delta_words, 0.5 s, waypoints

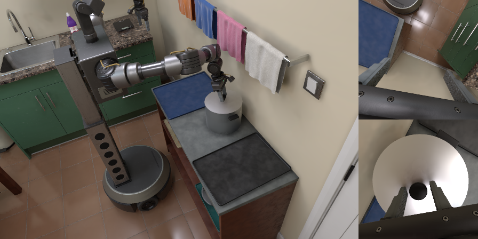R 134 976 1166, 19 98 -8, -41 0 -91, 46. L -337 763 1741, 0 100 0, -53 0 85, 110. Base. Camera 1184, -9 69 72, 99 12 0

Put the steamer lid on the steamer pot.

R left 1 up 28 near 1 close 1 L right 0 B500500500
